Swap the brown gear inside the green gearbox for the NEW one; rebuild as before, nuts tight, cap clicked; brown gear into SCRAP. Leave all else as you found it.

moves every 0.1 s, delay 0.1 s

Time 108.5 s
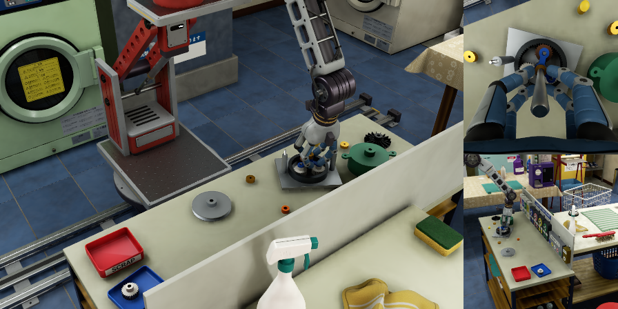C537 R555708516493598520594500534017t518484647i518517647m482511647r482488647e522575554

Rt500519491i500474488m500479488r500520488
Rt500518492m500484491r500516491
hold
R500499500
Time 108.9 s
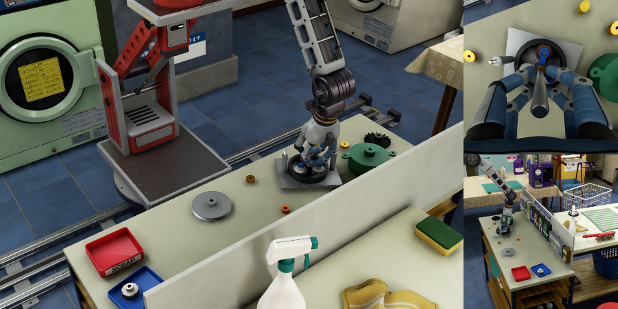C537 R555708516493598519594500534014t518486646i518515646m482505643r482494643e522575554

R500493500
R500485500499500500500
R500473501495500498500
R499463502491500497500
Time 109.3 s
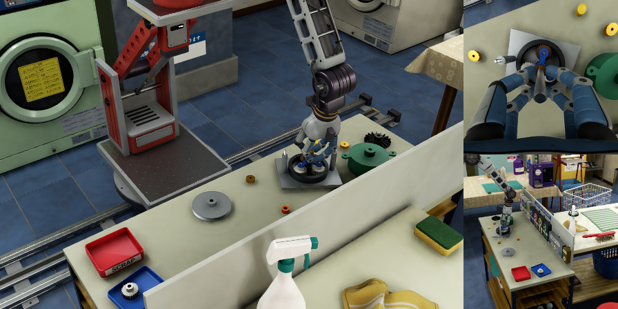C537 R555704516494598518594500534014t518486646i518515646m482505643r482494643e522572554

R499455502487500496500
R499455501487500496500
R499456501492500497500
R497462498
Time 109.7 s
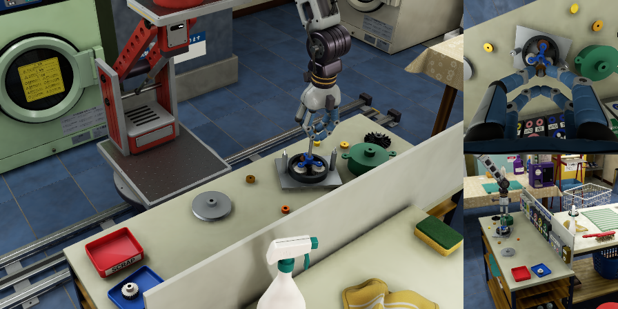C537 R554685517500600501594500535014t518486646i518515646m482505643r482494643e519550561

R487477490
R475494481
R465512474
R459525470
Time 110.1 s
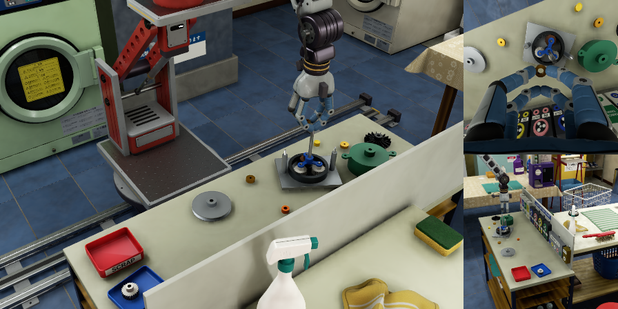C537 R547678511500600500594500534014t518486646i518515646m482505643r482494643e513542562

R458534468
R460538470
R463542473
R467546476
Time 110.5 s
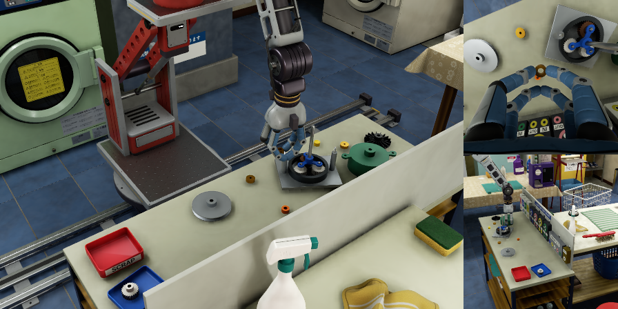C537 R530693498500600501594499535014t518486646i518515646m482505643r482494643e505553551

R473551480
R480552485
R489545491
R496535497
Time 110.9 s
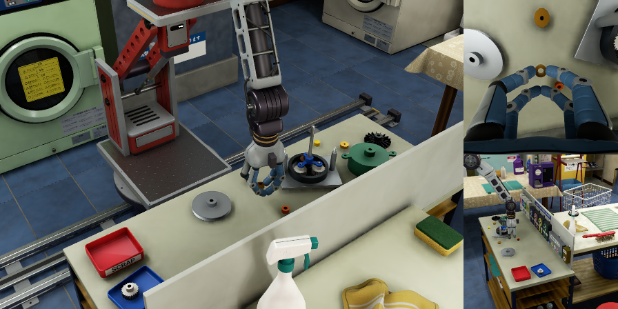C537 R519714490500600501594499535014t518486646i518515646m482505643r482494643e499572541

R499523500
R500513500
R500505500
R500502500499500500500
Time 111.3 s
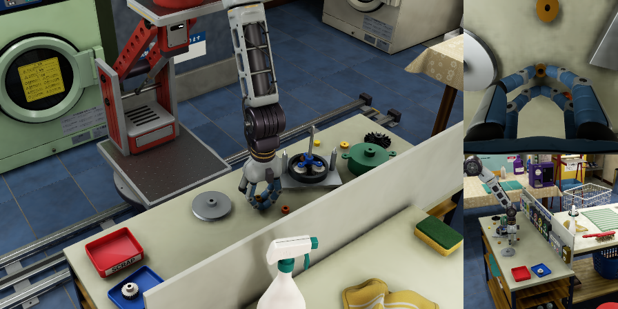C537 R519723490500600501594500535013t518486646i518515646m482505643r482494643e499582540

R500501500
hold
Rt500513494i500481492m500488494r500512494
Rt500505498i500493498m500496498r500504498
R500500500t500499500i500500501m500501500r500499500
Ri500501500
Rt500499500
Ri500501500m500501500r500499500
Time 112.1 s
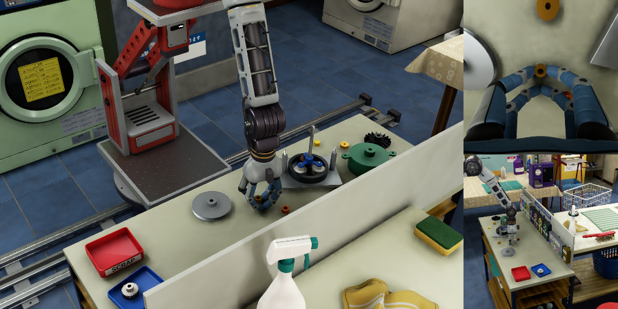C537 R519723490500600500594500535018t518484646i518517647m482507643r482492644e499582540

Rt500497500i500503500m500503500r500498500
Rt500494500i500506500m500509501r500491501
Ri500507499m500511502r500490502
Rt500498500i500504500m500510502r500490502
R500498500i500501500m500507502r500494502
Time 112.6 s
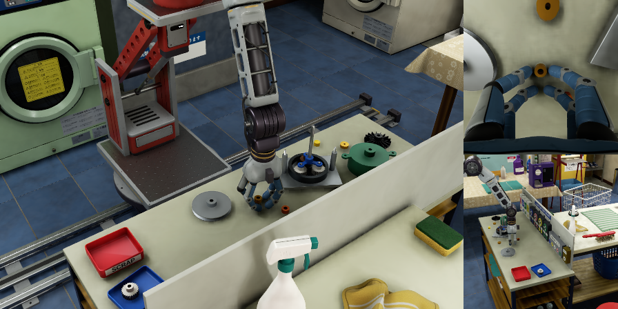C537 R519723490500600500594500535028t518478646i518522646m482514644r482486644e499582540

R500490500i500498500r500496501
R501479501t500499500i500499500m500503501r500497501
R505465504500501500500
R510454508500502500500m500502500
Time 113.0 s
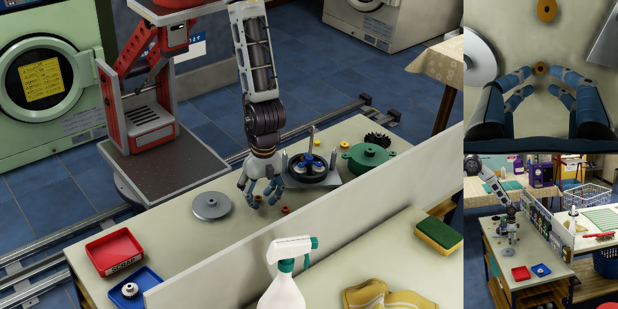C537 R519718490500600500594500535028t518478646i518522646m482521646r482479646e499578540

R518449513500504500500
R525450518501505500500
R530453523501507500500
R533457526501507500500
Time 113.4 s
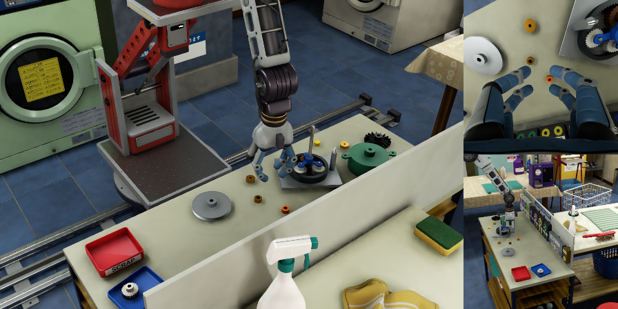C537 R528695496500600500596500528029t518477646i518522646m482522646r482478647e504555549

R537462529501508500500
R539467530501509500500
R539474530500508500500
R536483527500508500500
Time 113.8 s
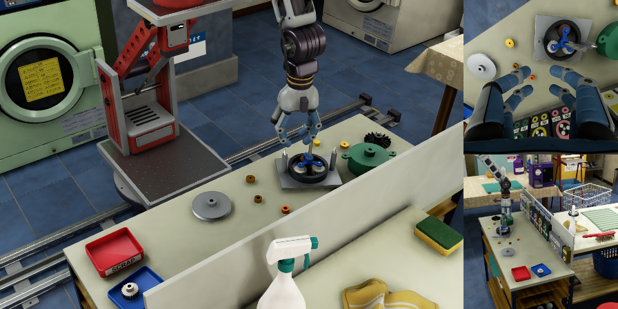C537 R541681507500600500598500518029t518477646i518522646m482523646r482478647e510545558

R526497520501506500500
R515507512501503500500
R507508505
hold
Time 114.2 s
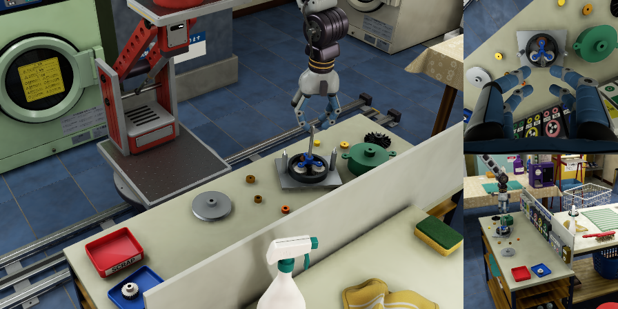C537 R553678516500600500600500509029t518477646i518522646m482523646r482478647e516543564

hold
hold
hold
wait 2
R500508500
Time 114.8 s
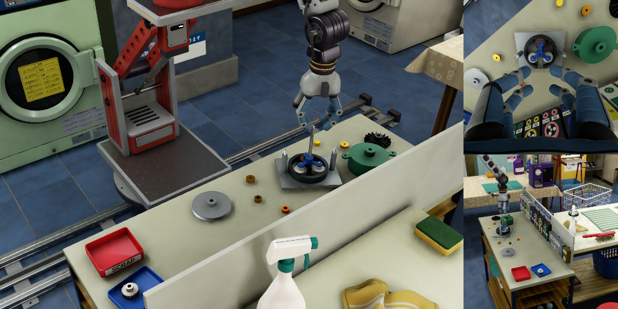C537 R553679516500600500600500509029t518477646i518522646m482523646r482478647e517543564

R500518499
R500529499503500500500
R500536499506500501500
R500541498511500501500
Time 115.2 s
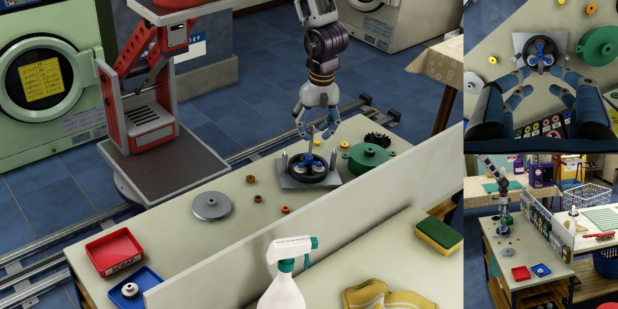C537 R553688516500600503600500509029t518477646i518522646m482523646r482478647e518549562

R501541498514500501500
R500539498511500500500
R500534500506500500500
R500525500
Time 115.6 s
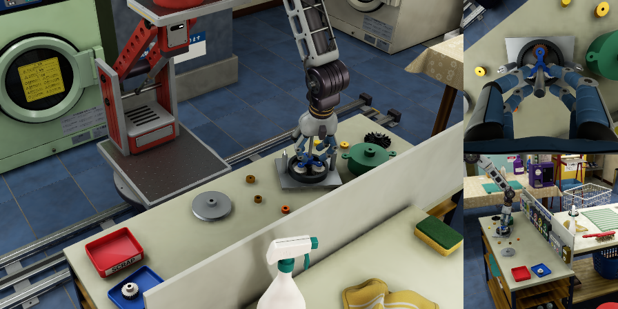C537 R553705516498598519600500509029t518477646i518522646m482523646r482478647e520568554

R500516500t500501500i500499500m500499500r500502500
R500507500500500500500t500505500i500495500m500495500r500505500
Rt500508500i500492500m500492500r500509500
Rt500510500i500490500m500490500r500505500
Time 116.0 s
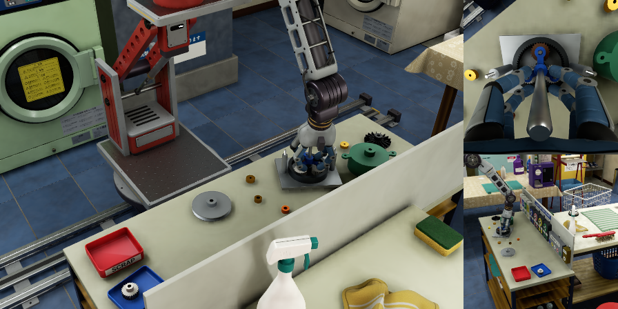C537 R553711516498598521600500509023t518480646i518520646m482520646r482481647e520576552

R500500500500501500500t500502500i500499500m500495500r500505500
R500500500t500499499i500501499m500495500r500504500
R500500500500500500500t500505498i500493497m500497498r500505498
Rt500508497i500488496m500493497r500508496
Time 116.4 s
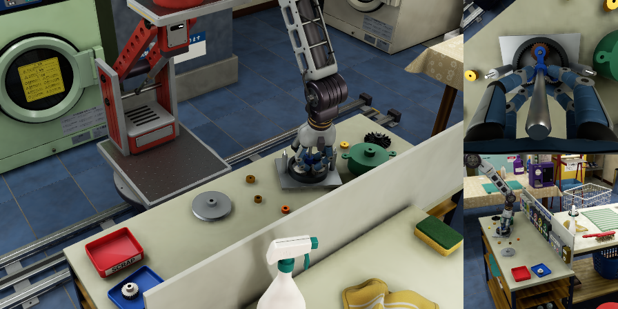C537 R553711516498598521600500508020t518482647i518519647m482512646r482487647e520576552

Rt500508498i500489497r500506497
Rm500497499
hold
R500499500
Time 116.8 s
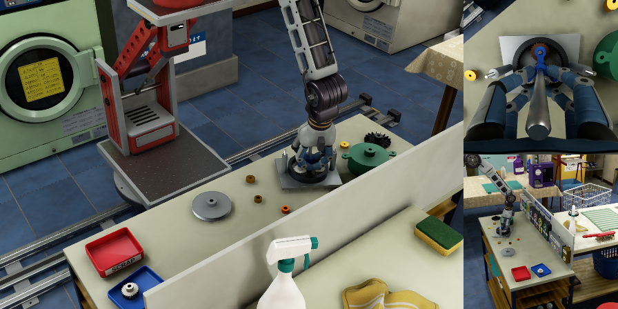C537 R553711516498598521600500509018t518484647i518517647m482508644r482493644e520576552

R500493500
R500485500
R500474501497500500500
R500464501493500499500
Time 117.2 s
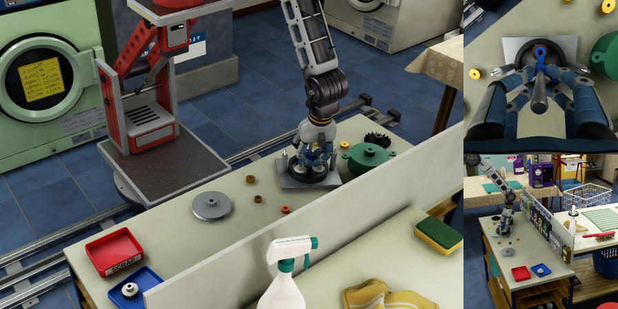C537 R553706516498598520600500509018t518484647i518517647m482508644r482493644e520573553

R500456502488500499500
R499454502486500499500
R500454502489500500500
R500457499494500500500
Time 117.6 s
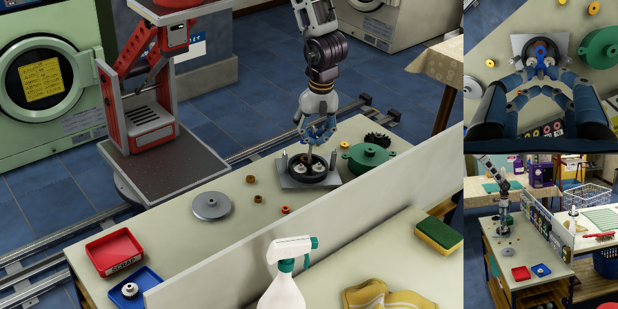C537 R553688516500600503600500509018t518484647i518517647m482508644r482493644e519553560

R500466492
R499478481
R499496465
R498511453
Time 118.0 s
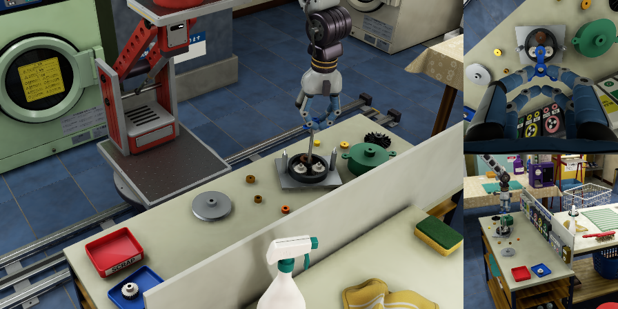C537 R553675511500600500600500509018t518484647i518517647m482508644r482493644e515543563

R498528449
R499538454
R499549462
R499555471
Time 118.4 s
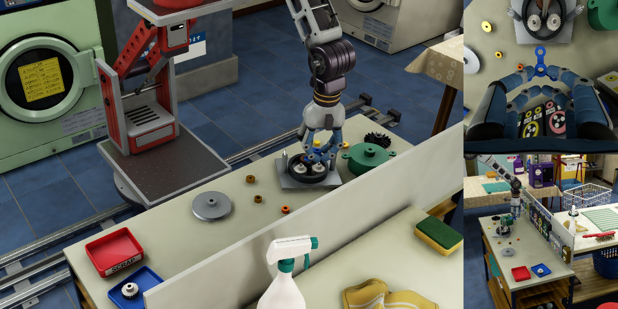C537 R553688490500600501600500509018t518484647i518517647m482508644r482493644e514561553

R499559481
R500557489
R501549495
R500537498
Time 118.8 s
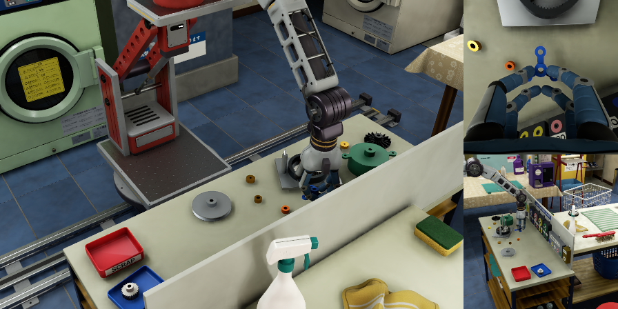C537 R552712483500600501600500509018t518484647i518517647m482508644r482493644e514588547

R500523500
R500514500
hold
R500502500
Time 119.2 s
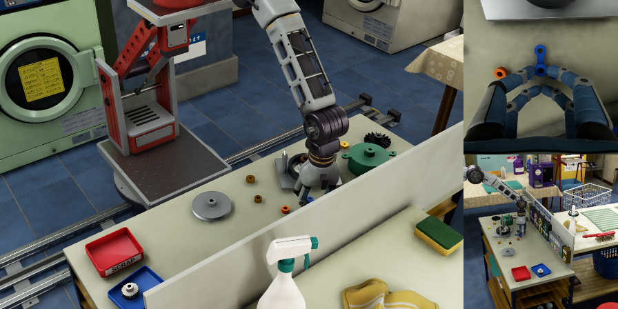C537 R552721483500600500600500509017t518484647i518517647m482508644r482493644e514600547

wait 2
R500500500t500506498i500492498
Rt500502499i500497499r500501500
Rt500499500i500501500m500501500r500499500
R500500500
Rt500499500i500501500m500501500r500498500
Rt500499500i500501500m500502500
Rt500497500i500503500m500504500r500497500
Rt500495500i500505500m500510501r500490501
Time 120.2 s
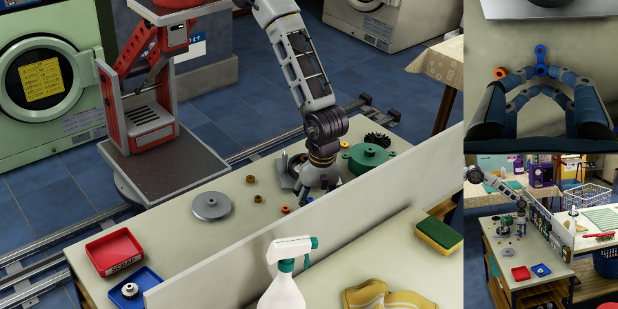C537 R553721483500600500600500509021t518482647i518519647m482509644r482492644e514600547

Rm500510502r500489502
Rt500498500i500501500m500509502r500490502
R500498500
R500490500m500503501r500497501
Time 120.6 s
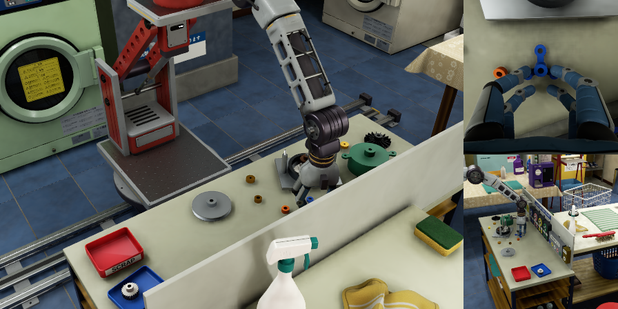C537 R553721483500600500600500509030t518477647i518524647m482519646r482481646e514600547

R500479501500501500500t500503500i500497500m500499501r500500501
R499464504500506500500t500503499i500497499m500499500r500501500
R498452507500514500500t500506498i500492498m500493498r500507498
R496448514500526500500t500502500i500498500m500498500r500502500
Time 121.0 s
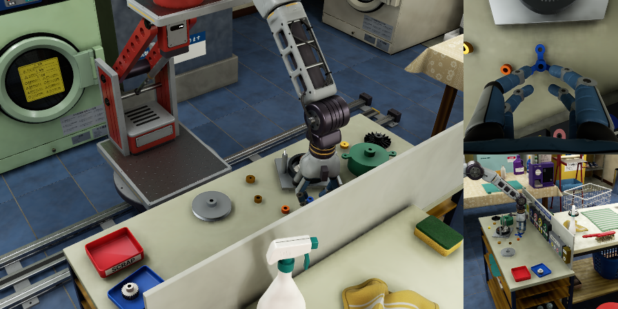C537 R552713483500600500600500505026t518479647i518521647m482521647r482479647e514590547

R495452521501537500500t500503499i500496499m500496499r500503499
R494459526501544500500t500499501i500501501m500502501r500498501
R494466528501547500500r500499501
R494472530501549500500
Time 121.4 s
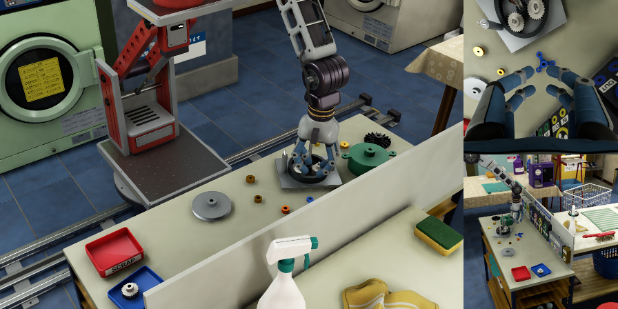C537 R550692491500600500590499457018t518482646i518517646m482517646r482483646e513565551

R495476531501550500500i500501500
R496480532501551501500
R498483533501551501500
R500486534500551500500
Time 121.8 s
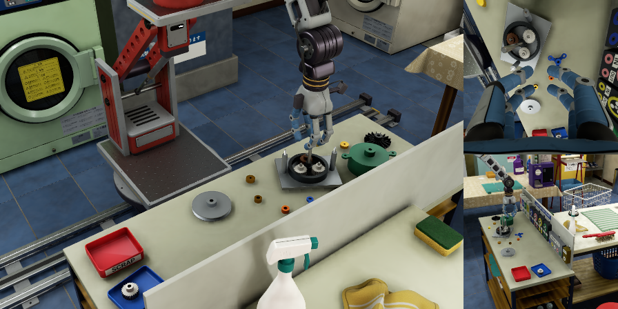C537 R548681505500600500538500407021t518481647i518518647m482519647r482481647e513548558

R500488534500551500500
R502491534501551500500
R503494533501551500500
R504499531501548500500
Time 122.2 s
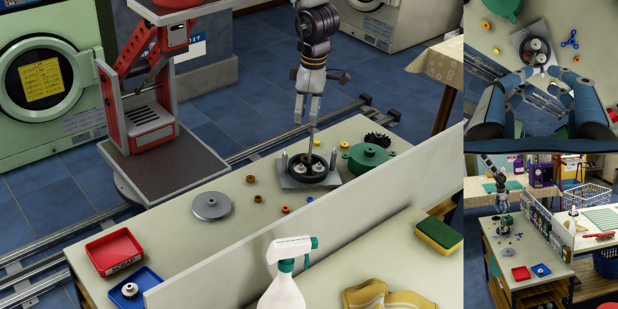C537 R548676519500600499465500406022t518481647i518519647m482519647r482481647e514538566

R505503527501544500500
R504508519500532500500
R503510512500519500500
R501508505500509500500
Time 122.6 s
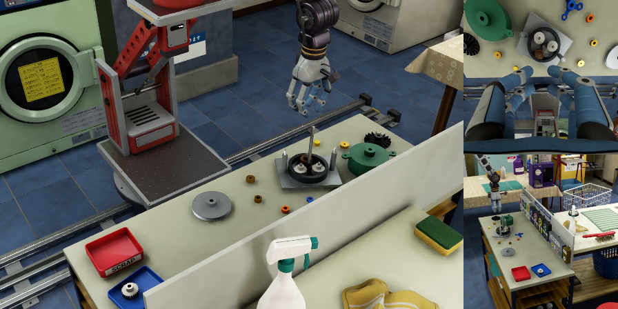C537 R550677531500600500417500444022t518481647i518519647m482519647r482481647e516535571

hold
hold
hold
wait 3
R501510500
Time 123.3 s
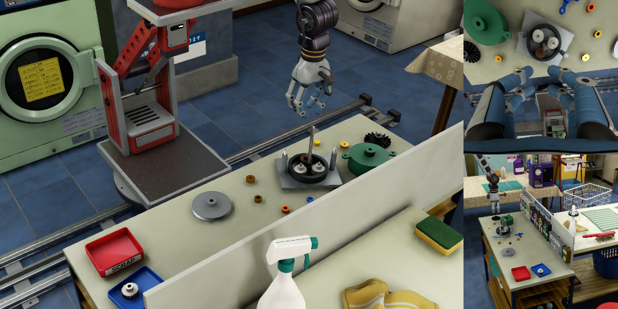C537 R550679532500600500413500451022t518481647i518519647m482519647r482481647e517536570

R501521500
R501532499
R500538500
R500543500
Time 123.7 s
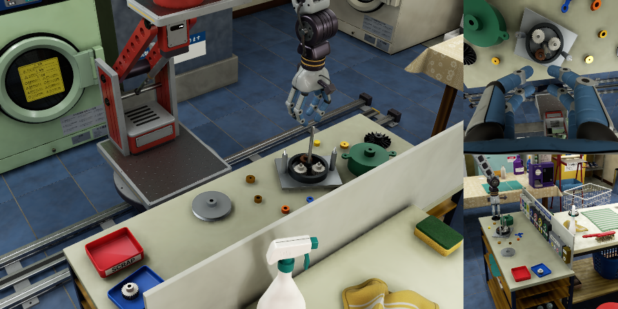C537 R550687532500600500413500451022t518481647i518519647m482519647r482481647e520542568

R500543500
R500542500500500500500
R500539500
R500529500
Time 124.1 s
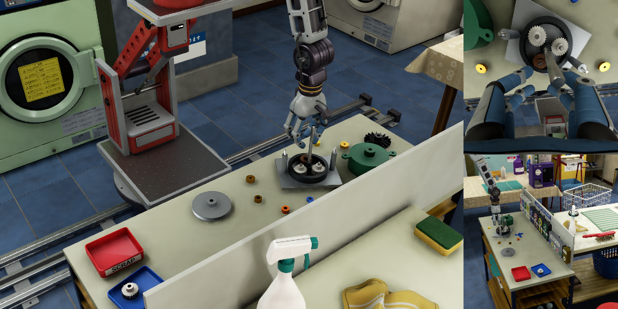C537 R550705532500600500413500451022t518481647i518519647m482519647r482481647e524556562

R500518500t500502500i500498500m500498500r500502500
R500508500t500505500i500495500m500495500r500505500
R500503500t500505500m500495500r500505500
Rt500505500i500495500m500495500r500505500
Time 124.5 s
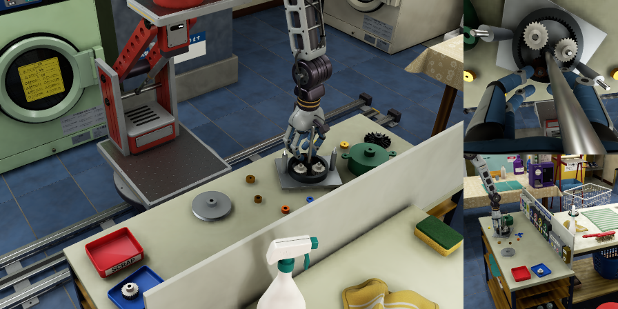C537 R550714532500600500413500451018t518483647i518517647m482517647r482483647e526564560

R500499500500501500500t500506500i500495500m500495500r500506500
Rt500500499i500500499m500495500r500506500
R500500500500500500500t500500499i500500499m500495500r500506500
Rm500495500r500506500
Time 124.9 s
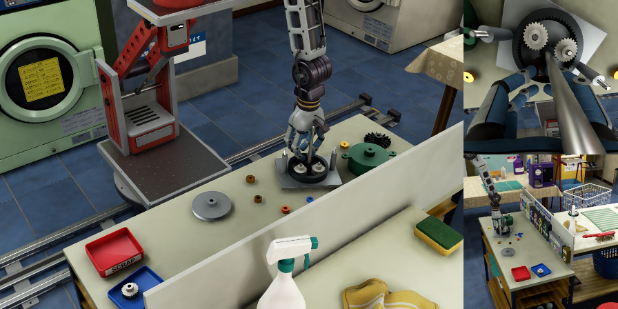C537 R550714532500600500412500452013t518486648i518515647m482511647r482490647e526564561

Rm500494500
Rt500503499i500496499m500496498r500504498
Rt500507498i500491497m500492496r500508496
R500499500
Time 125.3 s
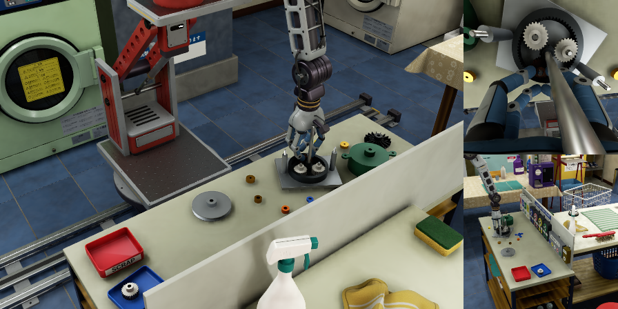C537 R550714532500600500413500451013t518486647i518515647m482507647r482494647e526564561

R500494500i500491497r500508496
R500487500
R500477500
R500468500
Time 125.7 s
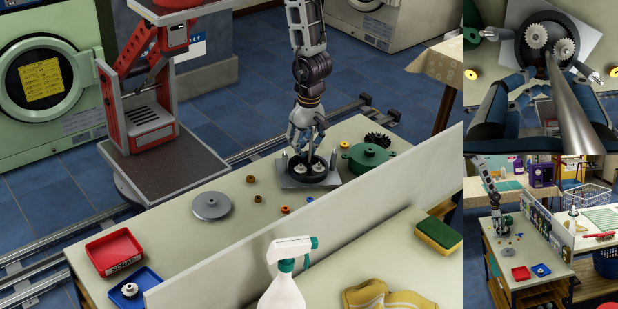C537 R550710532500600500413500451011t518487647i518514646m482507646r482495646e526562561

R500461500
R500459500
R500459500
R500459500
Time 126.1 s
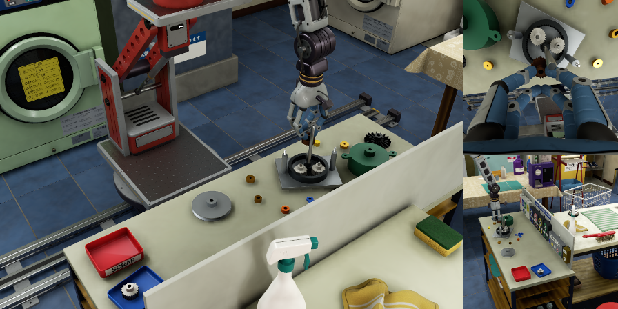C537 R550694532500600500413500451011t518487647i518514646m482507646r482495646e522549565

R500459500
R500461500
R500469500
R500478500
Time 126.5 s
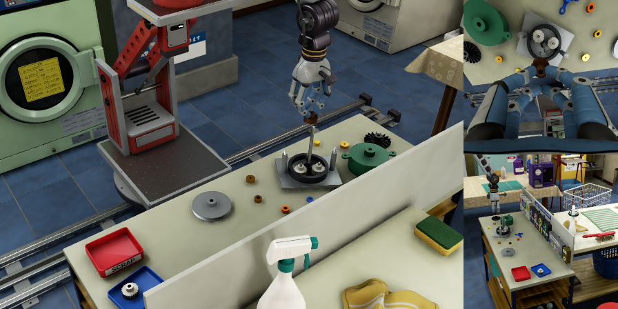C537 R550677532500600500413500451011t518487647i518514646m482507646r482495646e517536571

R500489500
hold
R500500500
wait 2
B500495500
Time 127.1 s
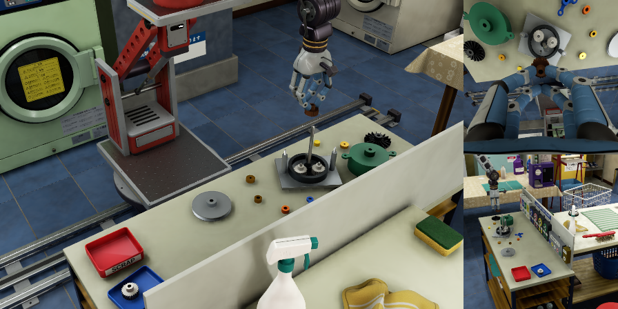C537 R550673532500600500413500451011t518487647i518514646m482507646r482495646e515532573

B500487500
B500476500
B500467500
B500459499
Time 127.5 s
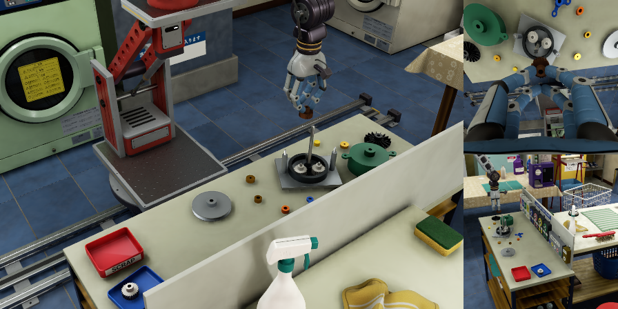C537 R545673528500600500413500451011t518487647i518514646m482507646r482495646e511532570

B500451499
B500444500
B500439500
B500435499
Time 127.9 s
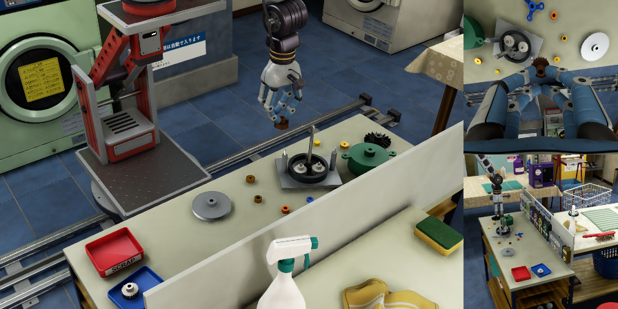C537 R527673515500600500413500452011t518487647i518514646m482507646r482495646e495532558

B500432499
B500430500
B500430500
B500432499
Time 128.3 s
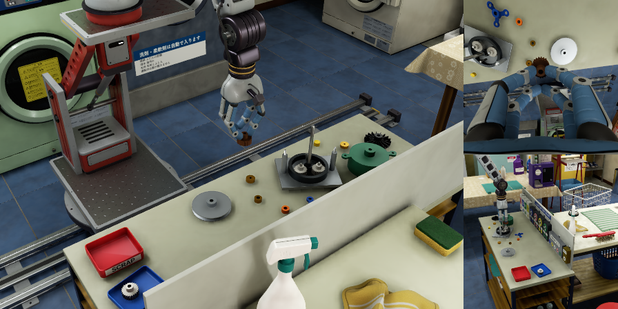C537 R503673498500600500412500452011t518487647i518514646m482507646r482495646e471532541

B501434499
B501438500
B500443500
B500449499
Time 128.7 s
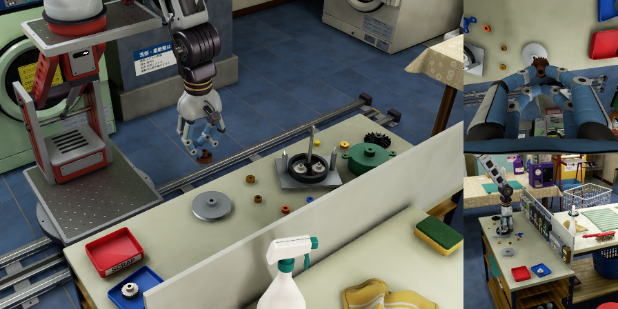C537 R480673481500600500412500452011t518487647i518514646m482507646r482495646e448532524

B500457499
B500465500
B500474500
B500483500
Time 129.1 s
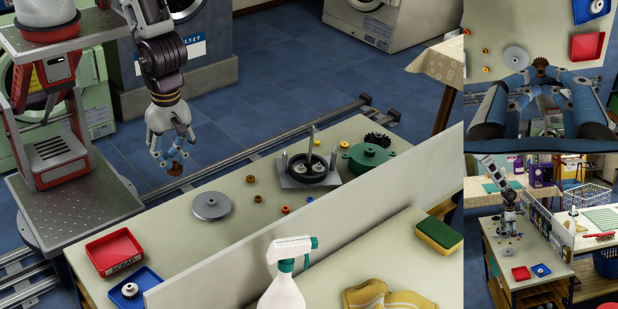C537 R465673471500600500412500452011t518487647i518514646m482507646r482495646e432532513

hold
hold
hold
hold
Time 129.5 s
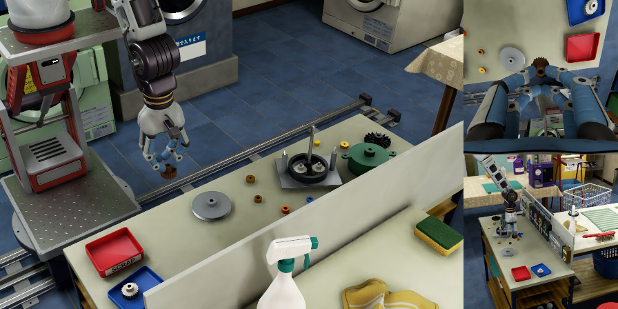C537 R463673469500600500412500452011t518487647i518514646m482507646r482495646e429532510

hold
R492500495
R482502488t500507497
R470512479
R461524473
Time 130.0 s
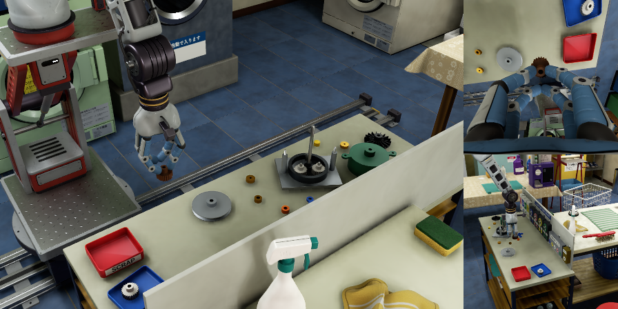C537 R460673467500600500412500452011t518487647i518514646m482507646r482495646e427532508

R457534470
R458541472
R463547475
R468551478
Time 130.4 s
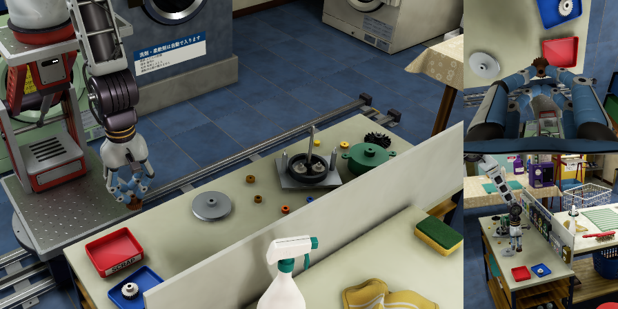C537 R443686455500600500412500452011t518487646i518514647m482507646r482495646e419541496

R478551484
R486549491
R494540497
R498531499
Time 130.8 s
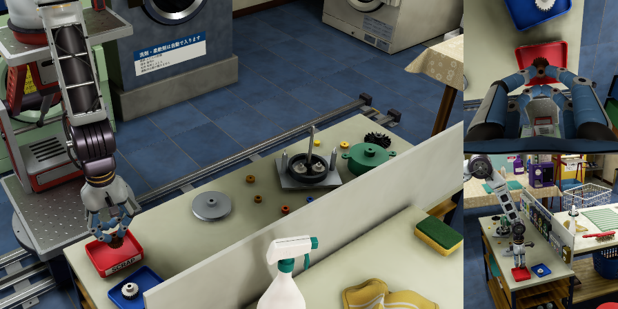C537 R433708448500600501412500452011t518487646i518514647m482507646r482495646e416559484

R500520500
R500512500
R500505500
hold
